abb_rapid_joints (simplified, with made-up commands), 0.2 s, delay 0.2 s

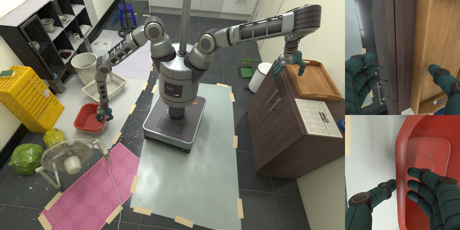R joints 65 101 -16 51 -13 -5 31, 263 -752 119, 6 -24 -97, 23 -94 25, 25, tips 0 -28 232, 37 26 235, 0 26 235, -37 26 235. L joints 68 38 -70 114 -85 -50 -87, -272 838 830, -7 40 -92, -20 89 40, 145, tips 0 88 232, 37 -85 235, 0 -85 235, -37 -85 235. Torso joints 10. Camera 1103 293 1772, -57 -17 -81, -33 94 3
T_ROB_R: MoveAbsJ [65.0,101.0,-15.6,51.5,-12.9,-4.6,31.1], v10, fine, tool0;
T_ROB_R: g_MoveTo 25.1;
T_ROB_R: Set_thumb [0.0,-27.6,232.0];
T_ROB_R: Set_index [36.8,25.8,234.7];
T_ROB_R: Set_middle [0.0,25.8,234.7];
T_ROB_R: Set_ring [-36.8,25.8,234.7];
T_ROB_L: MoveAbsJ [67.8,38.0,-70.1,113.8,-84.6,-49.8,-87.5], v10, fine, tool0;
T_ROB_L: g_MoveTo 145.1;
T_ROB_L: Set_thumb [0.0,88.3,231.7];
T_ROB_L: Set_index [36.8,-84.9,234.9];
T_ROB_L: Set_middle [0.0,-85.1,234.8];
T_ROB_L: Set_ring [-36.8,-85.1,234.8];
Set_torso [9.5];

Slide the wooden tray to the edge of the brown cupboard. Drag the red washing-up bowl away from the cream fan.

T_ROB_R: MoveAbsJ [64.8,101.1,-15.9,51.3,-12.5,-4.5,31.4], v10, fine, tool0;
T_ROB_R: g_MoveTo 10.8;
T_ROB_R: Set_thumb [0.0,-19.8,232.0];
T_ROB_R: Set_index [36.9,18.1,234.6];
T_ROB_R: Set_middle [0.0,18.1,234.6];
T_ROB_R: Set_ring [-36.9,18.1,234.6];
T_ROB_L: MoveAbsJ [69.2,40.2,-67.6,114.2,-80.4,-49.3,-90.3], v50, fine, tool0;
T_ROB_L: g_MoveTo 144.9;
T_ROB_L: Set_thumb [0.0,87.4,232.5];
T_ROB_L: Set_index [36.9,-84.7,234.8];
T_ROB_L: Set_middle [0.0,-84.7,234.8];
T_ROB_L: Set_ring [-36.9,-84.7,234.8];
